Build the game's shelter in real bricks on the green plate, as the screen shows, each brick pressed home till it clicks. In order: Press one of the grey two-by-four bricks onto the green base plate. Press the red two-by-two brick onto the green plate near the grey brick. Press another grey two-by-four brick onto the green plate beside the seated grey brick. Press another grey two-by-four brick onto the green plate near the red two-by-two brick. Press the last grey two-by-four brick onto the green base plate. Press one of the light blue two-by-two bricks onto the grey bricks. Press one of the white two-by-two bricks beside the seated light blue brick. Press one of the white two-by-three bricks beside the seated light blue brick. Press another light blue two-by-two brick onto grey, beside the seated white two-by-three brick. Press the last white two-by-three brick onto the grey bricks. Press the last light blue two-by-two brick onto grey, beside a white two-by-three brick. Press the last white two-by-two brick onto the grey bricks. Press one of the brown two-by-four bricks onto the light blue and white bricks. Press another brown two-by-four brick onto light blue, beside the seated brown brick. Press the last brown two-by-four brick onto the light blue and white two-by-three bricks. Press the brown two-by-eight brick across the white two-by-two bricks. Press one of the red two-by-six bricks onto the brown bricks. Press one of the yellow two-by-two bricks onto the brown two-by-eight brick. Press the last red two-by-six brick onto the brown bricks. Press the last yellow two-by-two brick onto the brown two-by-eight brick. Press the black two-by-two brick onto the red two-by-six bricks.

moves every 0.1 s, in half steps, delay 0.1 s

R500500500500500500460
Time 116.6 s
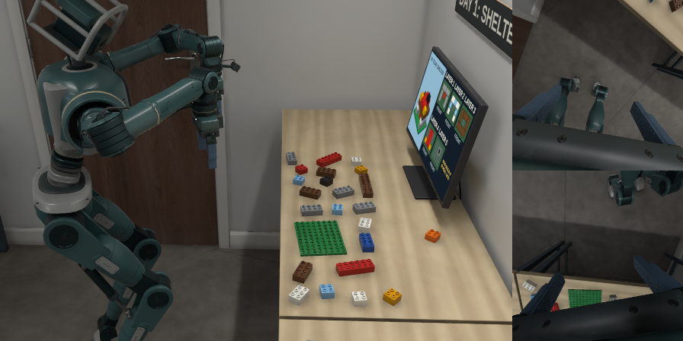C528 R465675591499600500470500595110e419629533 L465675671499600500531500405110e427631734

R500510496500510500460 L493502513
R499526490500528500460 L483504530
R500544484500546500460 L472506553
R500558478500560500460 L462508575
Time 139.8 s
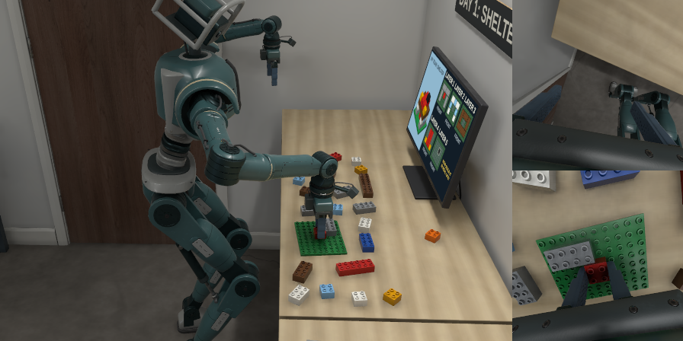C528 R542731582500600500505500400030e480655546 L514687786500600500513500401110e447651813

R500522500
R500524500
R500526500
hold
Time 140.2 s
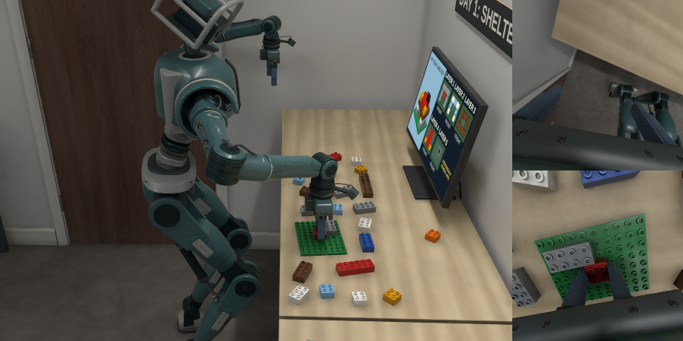C528 R543732582500600500505500400031e481656546 L514687787500600500513500401110e447651813

hold
R498516500
R498508500
R498504500
R500500500500500500510
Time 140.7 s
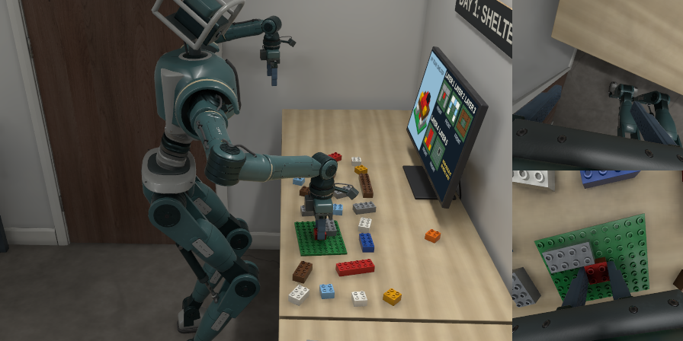C528 R543732582500600500505500400030e480656546 L514687786500600500513500401110e447651813

R500500500500500500508
hold
hold
R500496502
R498472504
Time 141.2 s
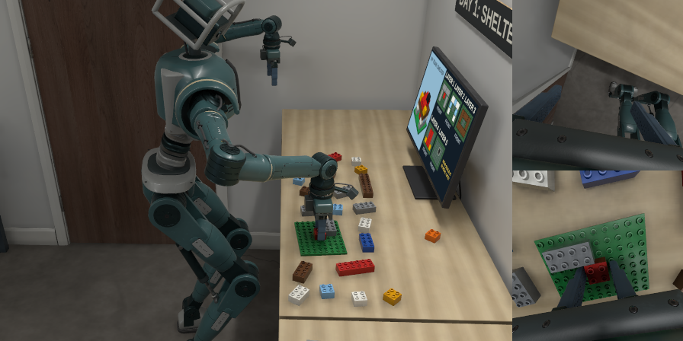C528 R542732582500600500505500400038e480656546 L514687786500600500513500401110e447651813

R499450510
R496450541500498500500
R494466575500498500505
R494480595500496500500
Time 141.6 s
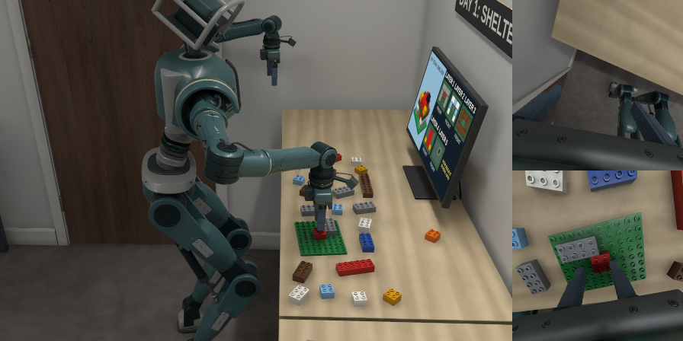C528 R542724586500600500505500400038e480655546 L514687786500600500513500401110e447651813

R493492599e560524518
R492502595500496500500e563528523
R495506583500496500500e561528528
R494516559
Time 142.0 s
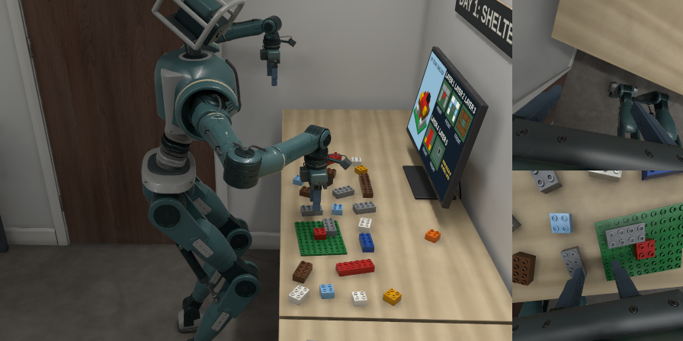C528 R541721607501600499508499400043e492660549 L514687786500600500513500401110e447651813

R498520534502498500500
R498516514
hold
hold
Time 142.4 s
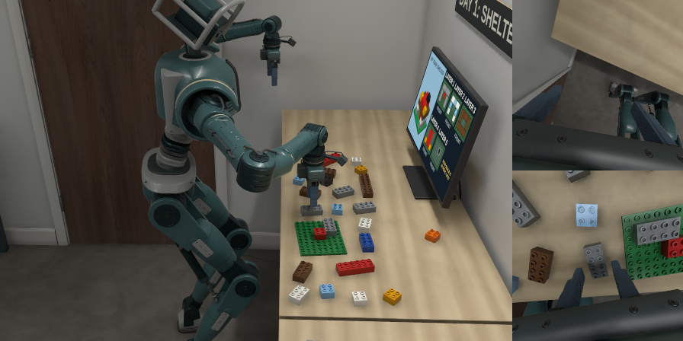C528 R539725615500600500509500400043e498664553 L514687786500600500513500401110e447651813

R500500500
R500502500
R500516502
R500530502500498500500
R500536502
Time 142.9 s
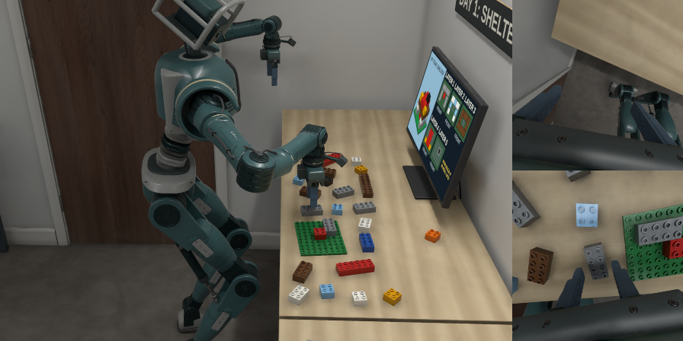C528 R540726616500600500509500400043e498665553 L514687786500600500513500401110e447651813

R500534500
R500522500
R500512500
hold
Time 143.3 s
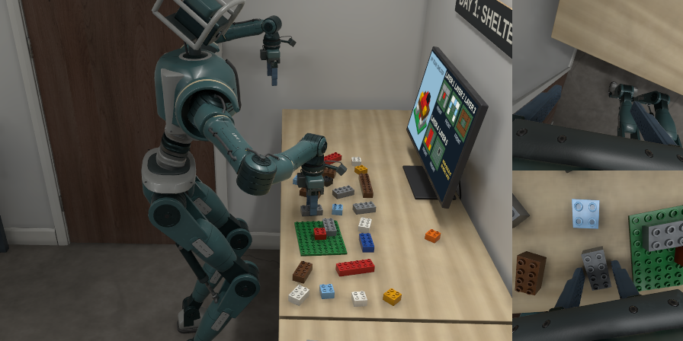C528 R539733616500600500510500401043e499667553 L514687786500600500513500401110e447651813

hold
R502500500500500500460
R502500500500500500460
R500500500500500500461
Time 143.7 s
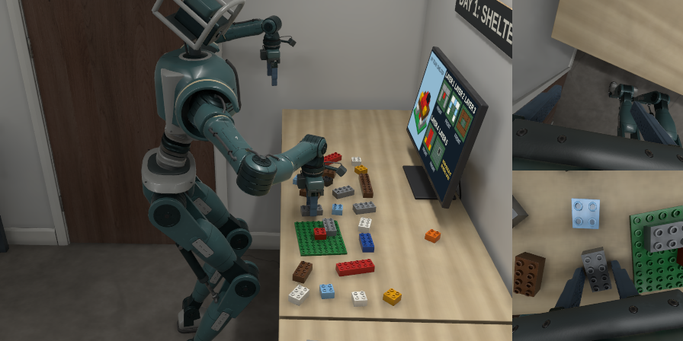C528 R540733616500600500510500401038e499667553 L514687786500600500513500401110e447651813

hold
R500494500
R500472496
R499450488
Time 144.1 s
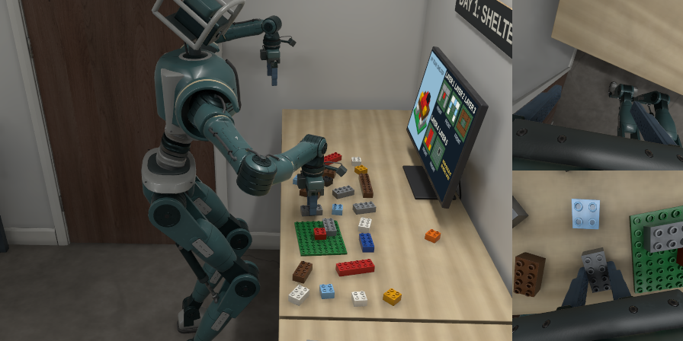C528 R540732616500600500510500401030e498666553 L514687786500600500513500401110e447651813

R496446460
R492456428500502500500
R489472417500506500500
R489488421500506500500
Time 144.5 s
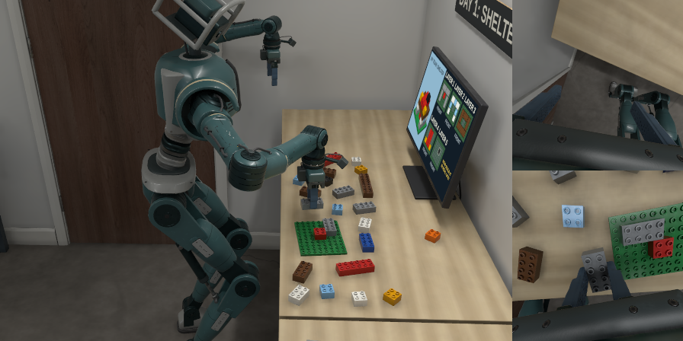C528 R539722605500600500509500400030e487658548 L514687786500600500513500401110e447651813

R494506442498504502500
R496518466498504502500
R499514486
R500504496
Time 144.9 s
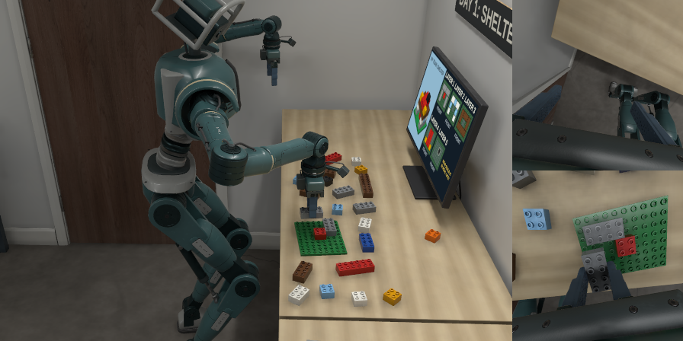C528 R537723594499600500505500400030e481656546 L514687786500600500513500401110e447651813

hold
hold
R502516500
R504530500
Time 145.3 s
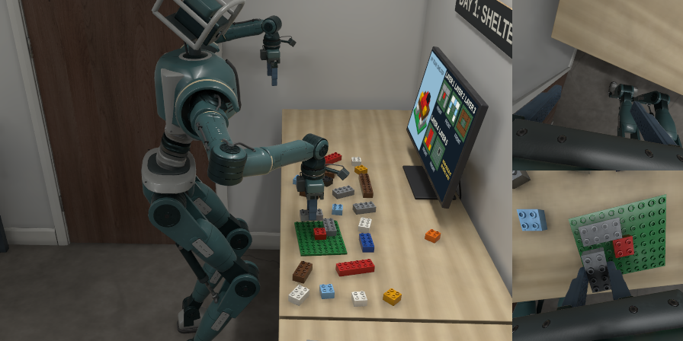C528 R537724594499600500506500400030e481656546 L514687786500600500513500401110e447651813

R504530500
R504522500
R502518500
R500516500
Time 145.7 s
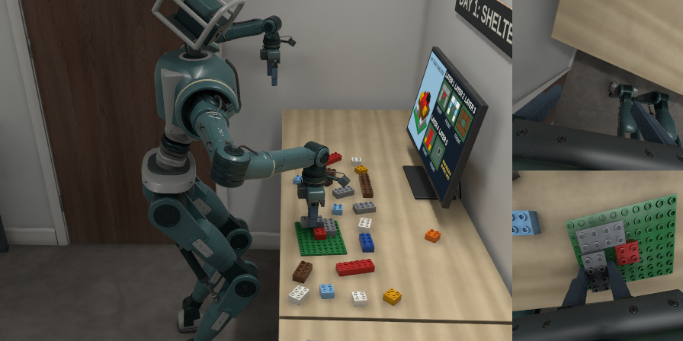C528 R538730594499600500506500400030e483657546 L514687786500600500513500401110e447651813

R500514500
R500516500
R500524500
R500530500
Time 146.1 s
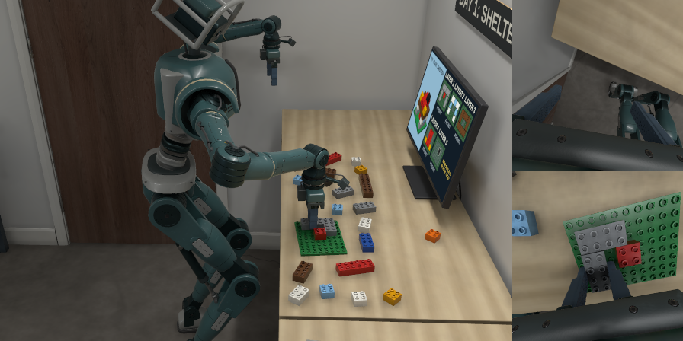C528 R538731594500600499505499400030e483658546 L514687786500600500513500401110e447651813

R500528500502500500500
hold
hold
R500516500
R500508500
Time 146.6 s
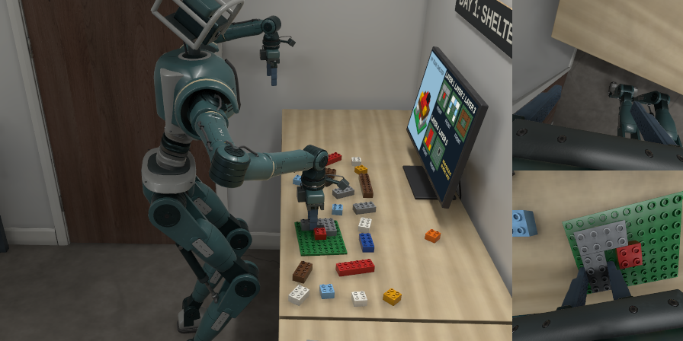C528 R538732594500600500505500400030e483658546 L514687786500600500513500401110e447651813

R500504500
R500500500500500502510
R500500500500500502508
hold
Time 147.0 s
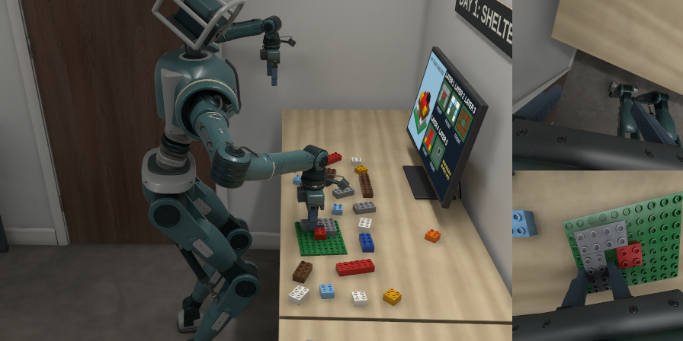C528 R538732594500600500505500400035e483658546 L514687786500600500513500401110e447652813

hold
R500496500
R500472502
R505450510
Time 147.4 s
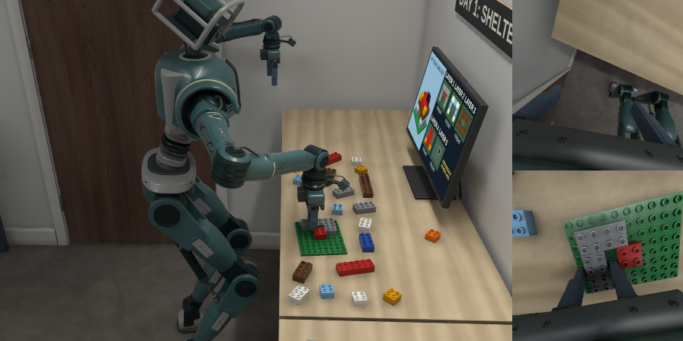C528 R538732594500600500505500400038e483658546 L514687786500600500513500401110e447651813

R522452538500496500500
R541468566500490500505
R553482583500486500500e590536537
R556492589500482500500e595532546
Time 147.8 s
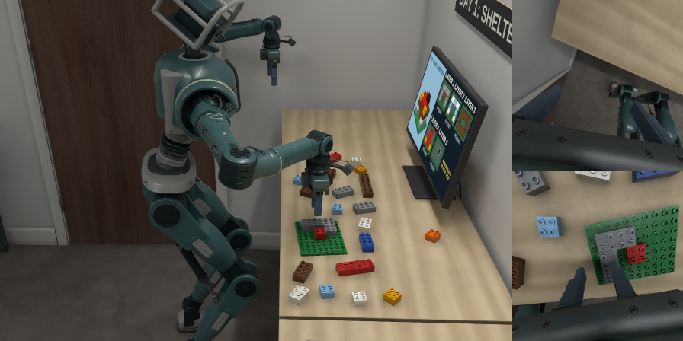C528 R544722604500600500510500401043e495662551 L514687786500600500513500401110e447651813

R554496589500482500500
R554498589500482500500
R554498589500482500500
R554498587500482500500
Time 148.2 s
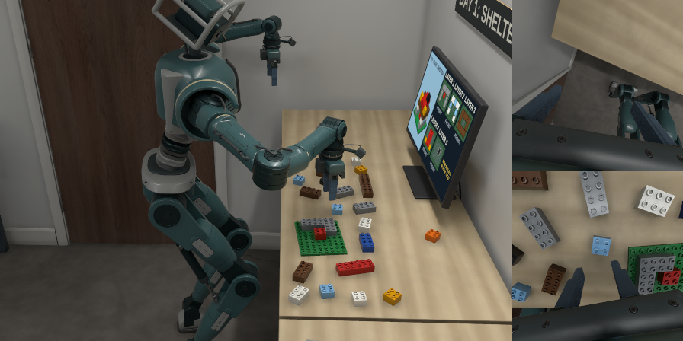C528 R555721621499600500522500402043e510667560 L514687786500600500513500401110e447651813

R551502581502482500500
R546508571502482498500
R532516551500484498500
R517522530500488500500
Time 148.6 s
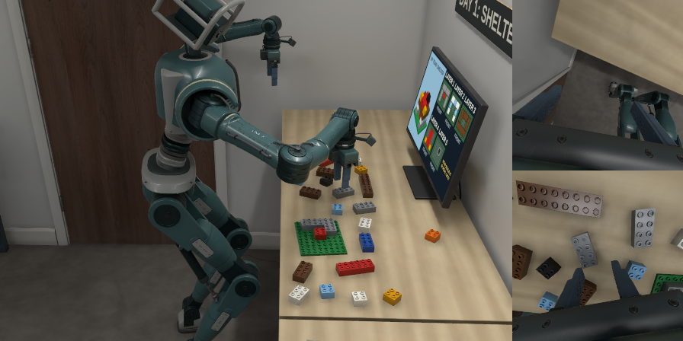C528 R566722640500600500537500407043e526671578 L514687786500600500513500401110e447651813

R507516513
R502506504
hold
hold
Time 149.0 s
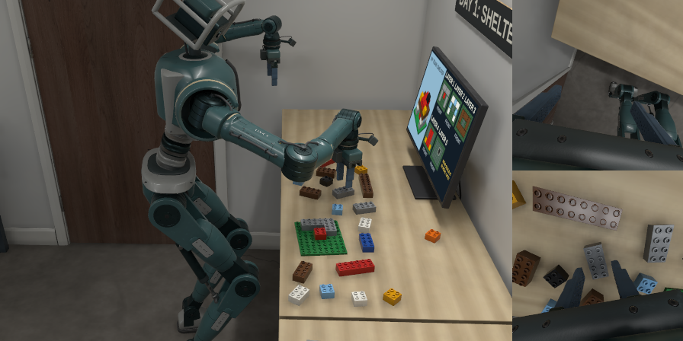C528 R568725642499600500540500408043e527672580 L514687786500600500513500401110e447651813

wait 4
R498516500500498500500
R498532500
R498538502
R500534502
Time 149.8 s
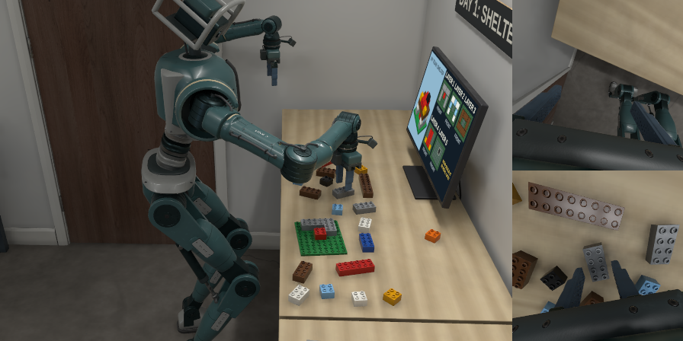C528 R567729643499600500541500409043e526674580 L514687786500600500513500401110e447651813

R500524500
R500512500500500498460
R500504500500500498460
R500500500500500500461
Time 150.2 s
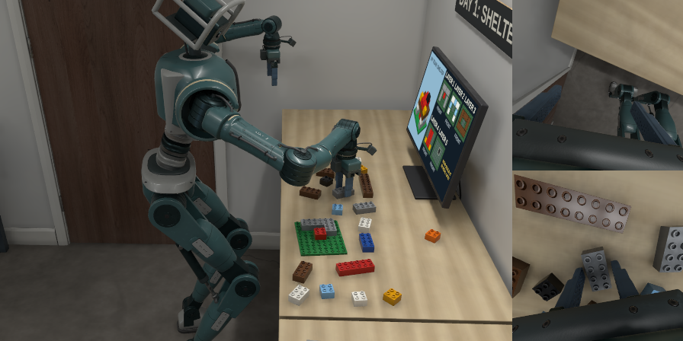C528 R567733643500600500541500409034e526676580 L514687786500600500513500401110e447651813

hold
R500494498
R500472496
R497452486500498500500
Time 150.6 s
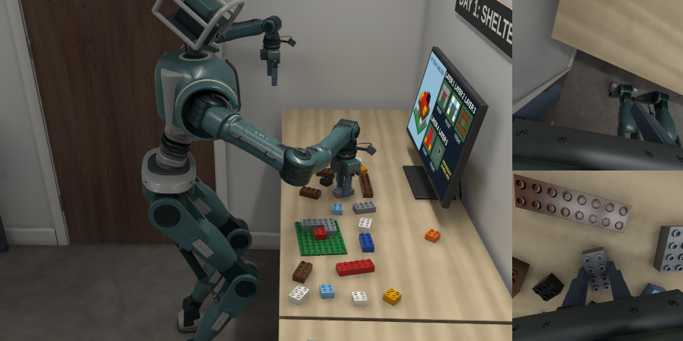C528 R567733643500600500541500409030e526676580 L514687786500600500513500401110e447651813

R489452455500486500500
R481466422500474500500
R476480404500462502500
R475490398500452502500
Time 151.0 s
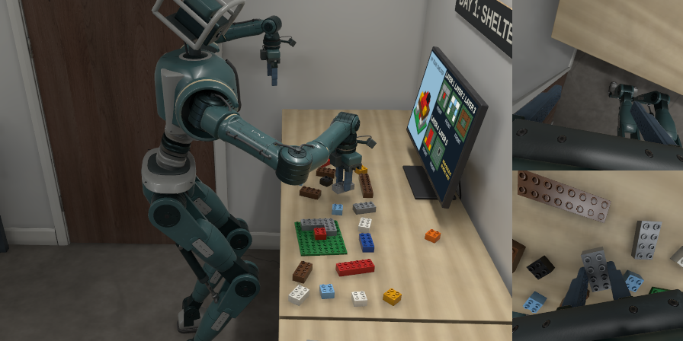C528 R565724633500600500550500413030e521671572 L514687786500600500513500401110e447651813

R475492396500448500500
R475492396498448500500
R475492396498448500500
R475494398500448500500
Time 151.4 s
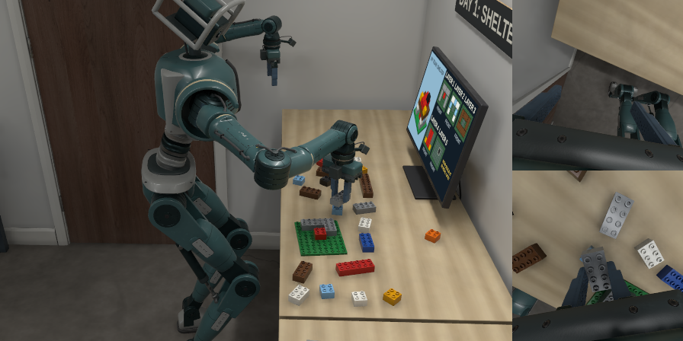C528 R560722611500600500578500437030e507665558 L514687786500600500513500401110e447651813

R475494398500448502500
R475494398498448502500
R478498404498448500500
R479504414500450500500
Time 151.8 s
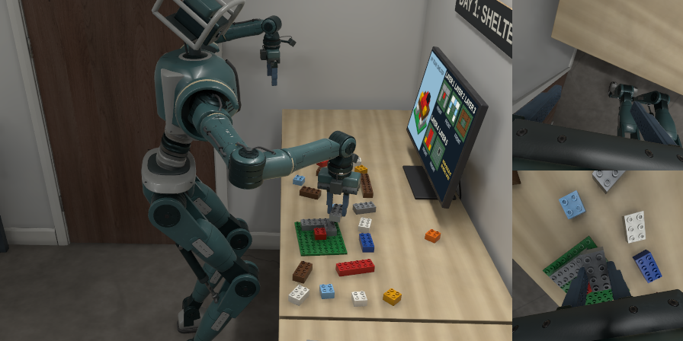C528 R554720586500600500597500476030e488658548 L514687786500600500513500401110e447651813

R485514439500456500500
R492520463498466500500
R496514484498480500500
hold
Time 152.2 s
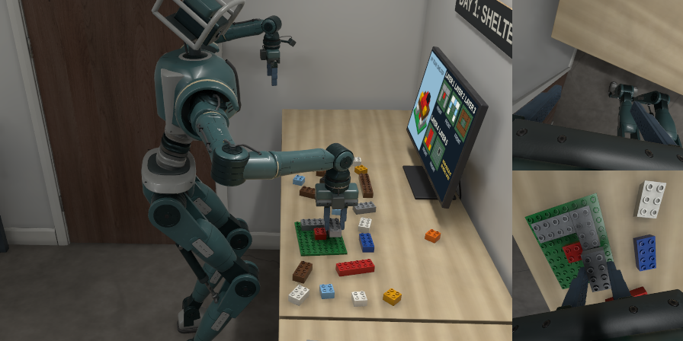C528 R551723575500600500600500503030e483656546 L514687786500600500513500401110e447651813

R500500500
hold
R500504500
R502516500
R502530498
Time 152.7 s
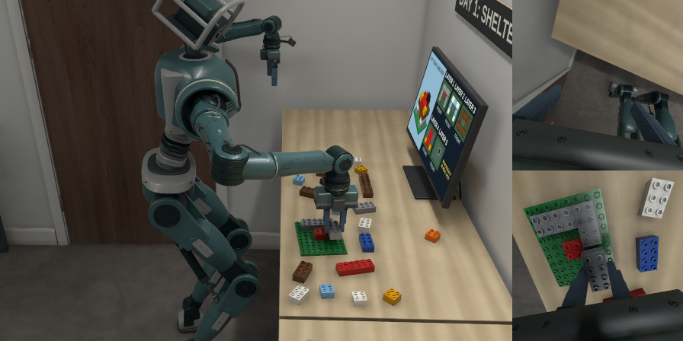C528 R551724574500600500600500506030e483656546 L514687786500600500513500401110e447651813

R498530500
R496522504
R496516504
R500514500
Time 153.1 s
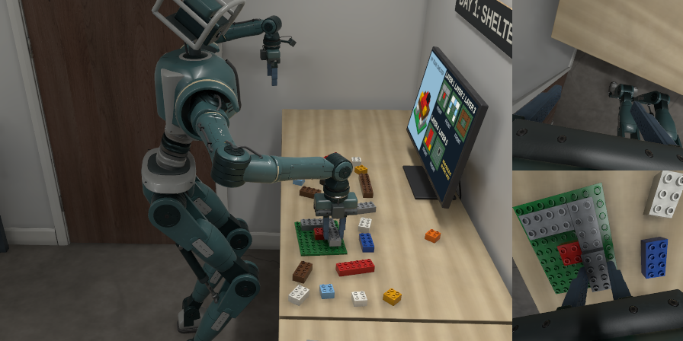C528 R551730575500600500600500506030e484657546 L514687786500600500513500401110e447651813

R500516498
R500518500
R500524500
R500530500
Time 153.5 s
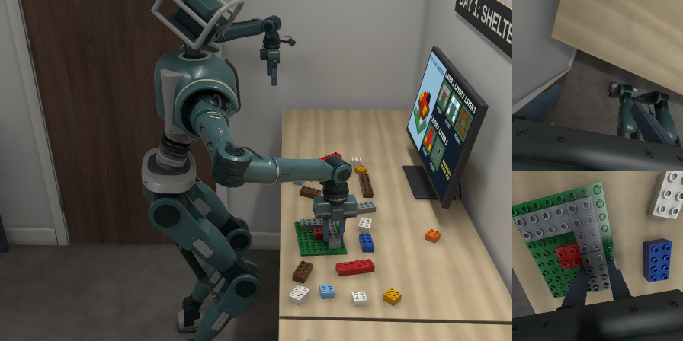C528 R551731575500600500600500506030e484657547 L514687786500600500513500401110e447651813

hold
hold
R500516500
R500508500
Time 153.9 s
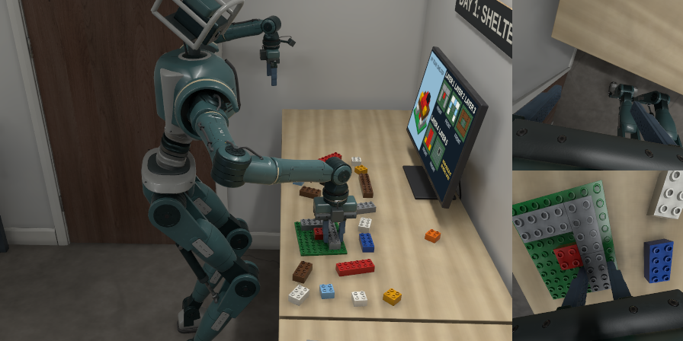C528 R551732575500600499600500506030e484658547 L514687786500600500513500401110e447651813

R500504500
R500502500502500502510
R500500500502500502508
hold
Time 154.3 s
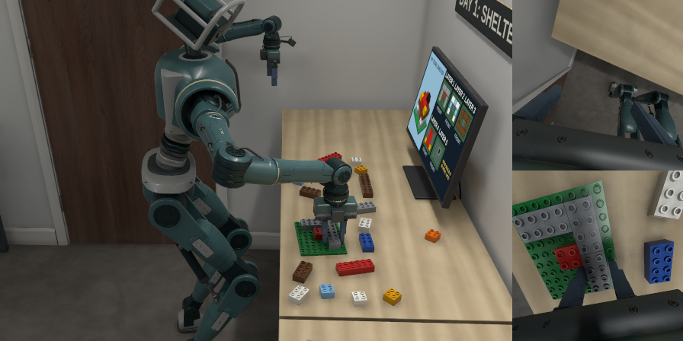C528 R551732575500600500600500506038e484658547 L514687786500600500513500401110e447652813

hold
R500494500
R502472502
R505450508500504500500
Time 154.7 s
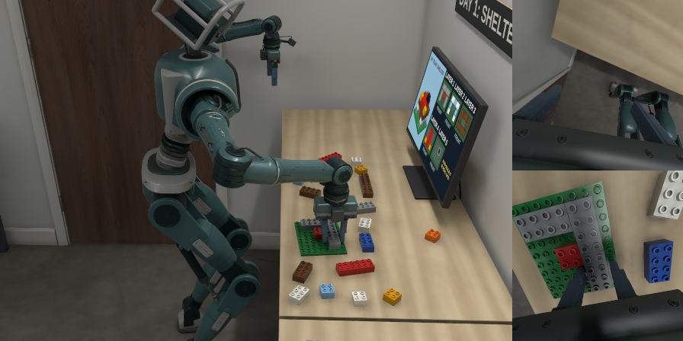C528 R551730575500600500600500506038e484657546 L514687786500600500513500401110e447651813

R517452528500516500500
R534468551500530500505
R545484564500546500500e560514520
R547492567500556500500e567516527
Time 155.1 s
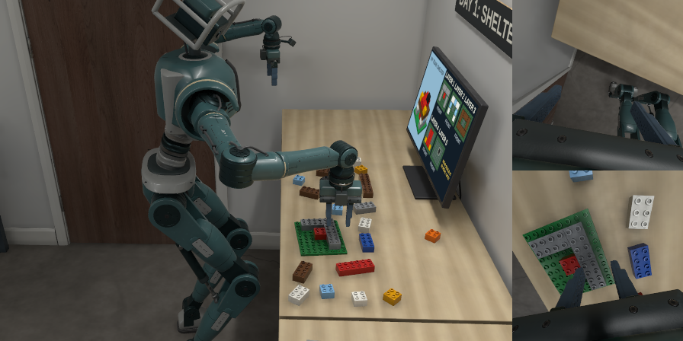C528 R556722582500600500599500489043e488659548 L514687786500600500513500401110e447651813

R548494569500560500500
R546498570500560500500
R548498569500560498500
R548498569500562500500
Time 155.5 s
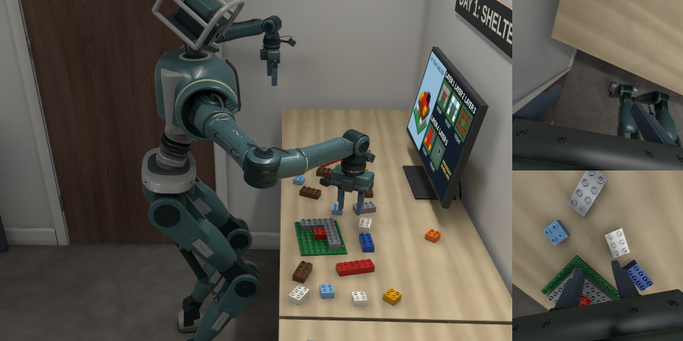C528 R566721597499600500585500448043e502663554 L514687786500600500513500401110e447651813

R546498570500562500500
R545502568500560500500
R540506558500560498500
R533510549500560498500
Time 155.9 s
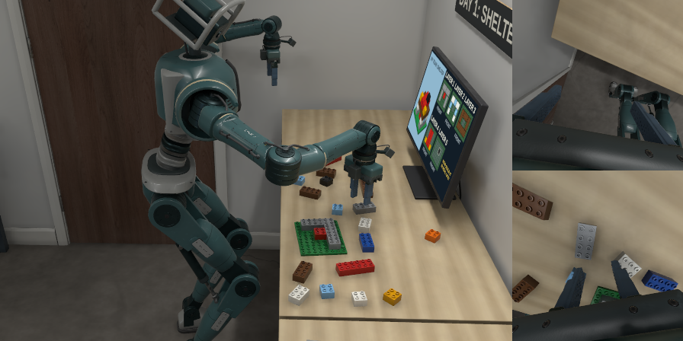C528 R576721612499600500554500416043e516666565 L514687786500600500513500401110e447651813

R522516534500552500500
R512520519500538500500
R505514506500522498500
hold
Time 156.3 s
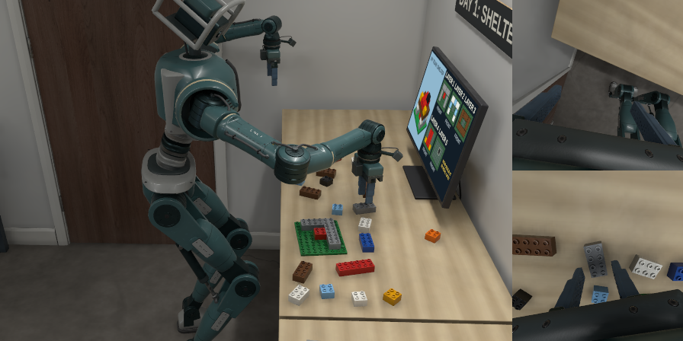C528 R580724618499600500522500402043e522669571 L514687786500600500513500401110e447651813

R500500500
hold
R500502500
R500516502
R500532504
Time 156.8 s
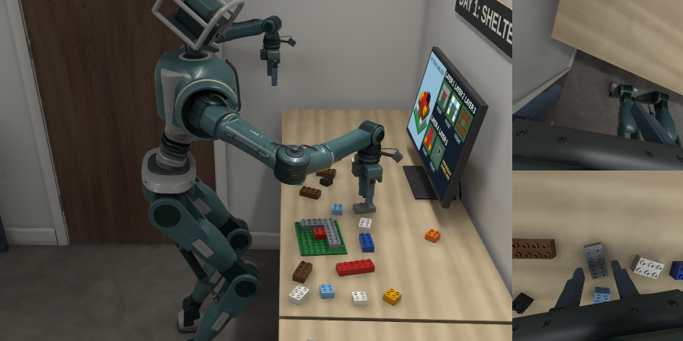C528 R580726618500600500521500402043e521670572 L514687786500600500513500401110e447651813

R500538502
R500534500
R500522500
R500512500
